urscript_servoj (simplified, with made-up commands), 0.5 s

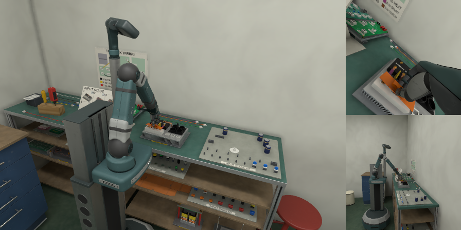R joints -95 14 126 4 6, 2 481 111, -6 -2 -100, -1 100 -2, 5, tips 15 37 124, 20 58 125, 5 56 125. Torso joints 608. Base. Camera 593 -719 867, -32 83 -45, 93 37 4
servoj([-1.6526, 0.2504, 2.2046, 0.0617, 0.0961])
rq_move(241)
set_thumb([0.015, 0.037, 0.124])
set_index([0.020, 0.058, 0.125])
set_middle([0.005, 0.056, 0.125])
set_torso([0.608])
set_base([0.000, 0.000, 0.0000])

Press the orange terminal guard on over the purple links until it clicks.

servoj([-1.6496, 0.2880, 2.2083, 0.0230, 0.0943])
rq_move(255)
set_thumb([0.020, 0.073, 0.105])
set_index([0.020, 0.038, 0.117])
set_middle([0.005, 0.039, 0.115])
set_base([0.000, 0.000, 0.0006])
